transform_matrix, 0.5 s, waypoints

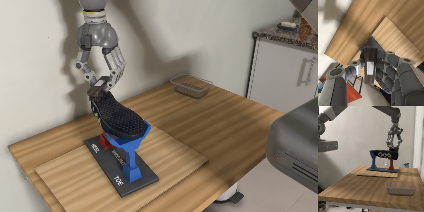R 637 286 238, 0 1 -100, -75 -66 0, 28, tips 0 -28 176, 30 23 178, 0 23 177, -30 24 177. Base. Camera -90 613 588, 70 -52 -49, -60 -80 -1
matrix: 0.658 -0.753 -0.002 0.637 -0.753 -0.658 0.009 0.286 -0.008 -0.005 -1.000 0.238; gripper: 0.028; thumb: 0.000 -0.028 0.176; index: 0.030 0.023 0.178; middle: 0.000 0.023 0.177; ring: -0.030 0.024 0.177
base: 0.000 0.000 0.000

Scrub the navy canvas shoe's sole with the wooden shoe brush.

matrix: 0.661 -0.751 -0.001 0.570 -0.751 -0.661 0.003 0.293 -0.003 -0.001 -1.000 0.243; gripper: 0.013; thumb: 0.000 -0.004 0.166; index: 0.030 0.010 0.174; middle: 0.000 0.008 0.171; ring: -0.030 0.014 0.174
base: 0.000 0.000 -0.001
